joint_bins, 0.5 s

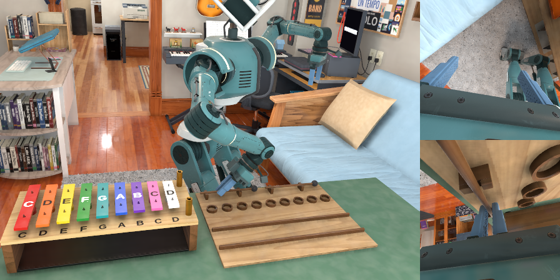R joints 74 61 -116 123 -104 101 -156, 210 -350 33, -47 -48 -74, 71 -71 1, 10. L joints 29 112 -16 128 114 -90 29, 283 387 294, 0 0 -100, 0 -100 0, 110. Torso joints 394. Base. Camera 691 -1311 704, -44 80 -41, 86 51 6

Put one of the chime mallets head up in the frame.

135 137 132 139 130 133 132 1 129 128 127 128 128 128 128 255 128 128 128 128
